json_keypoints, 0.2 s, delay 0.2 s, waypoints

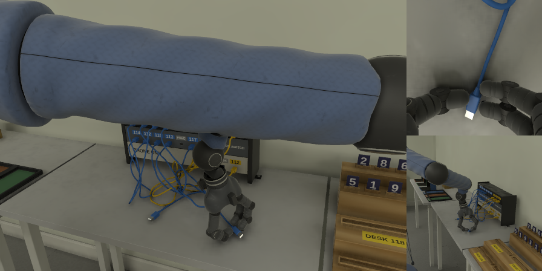R 551 -513 8, 19 -20 -96, 82 -51 27, 12, tips 0 -18 158, 15 16 160, -15 18 161. Base. Camera -197 -680 624, 87 29 -39, 30 -95 -4
{"arm": {"points": [528.3, -489.1, 123.4, 537.7, -504.9, 3.8, 564.3, -521.4, 12.4], "thumb": [0.0, -17.9, 158.0], "index": [15.2, 16.2, 160.1], "middle": [-15.2, 17.7, 160.8]}, "base": [0.0, 0.0, 0.000]}

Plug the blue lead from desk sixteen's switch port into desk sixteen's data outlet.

{"arm": {"points": [533.5, -493.5, 122.9, 538.9, -506.6, 2.7, 565.9, -523.3, 10.1], "thumb": [0.0, -17.7, 158.6], "index": [15.2, 16.2, 159.9], "middle": [-15.2, 16.6, 160.7]}, "base": [0.4, 0.0, 0.001]}
